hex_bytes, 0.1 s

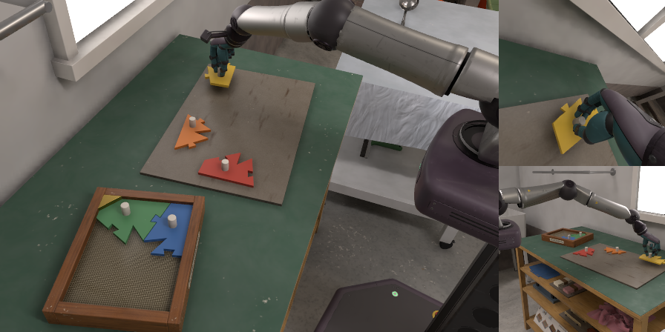R -52 727 1179, 0 100 0, -49 0 87, 11, tips 15 33 124, 24 58 125, 7 60 125, -10 41 59, -21 41 53. Base. Camera 1610, 3 69 72, 100 -5 0

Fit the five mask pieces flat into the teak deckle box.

857787770800800800FFF7FC80F7EE8008008007F57EF7F58008007F3800800800800800800
